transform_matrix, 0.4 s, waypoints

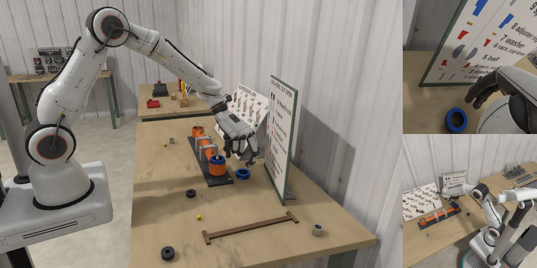R 679 -12 82, -1 0 -100, 42 -91 -1, 79, tips 21 16 177, 34 117 178, 9 117 178, -14 57 94, -31 55 85. Base. Camera 201 -772 549, 36 85 -38, 92 -40 -3
matrix: 0.908 0.419 -0.007 0.679 0.420 -0.908 0.004 -0.012 -0.004 -0.007 -1.000 0.082; gripper: 0.079; thumb: 0.021 0.016 0.177; index: 0.034 0.117 0.178; middle: 0.009 0.117 0.178; ring: -0.014 0.057 0.094; little: -0.031 0.055 0.085
base: 0.000 0.000 0.000

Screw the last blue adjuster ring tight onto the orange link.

matrix: 0.945 0.326 -0.012 0.678 0.326 -0.945 -0.004 -0.028 -0.012 -0.001 -1.000 0.075; gripper: 0.080; little: -0.030 0.055 0.085
